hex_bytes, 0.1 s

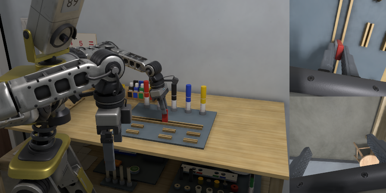R -86 397 629, 0 100 0, 6 0 100, 110. L 73 626 1323, 24 97 -9, -35 0 -93, 15. Base. Camera 1524, -1 38 92, 100 4 0

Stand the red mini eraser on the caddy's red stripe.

8008008008008008000008257F475F800800800EC4800800800
